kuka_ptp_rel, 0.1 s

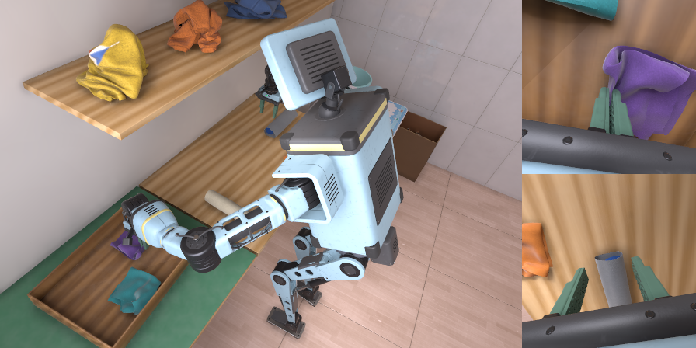R joints 88 56 -56 106 -103 104 133, 491 -328 163, 0 0 -100, 100 1 0, 59. L joints 85 65 -71 80 79 -78 109, 506 496 31, -1 0 -100, 100 8 -1, 3. Torso joints 399. Base. Camera -138 975 1149, 31 -65 -69, -85 -51 10

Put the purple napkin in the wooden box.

L: GRIP(0.0)
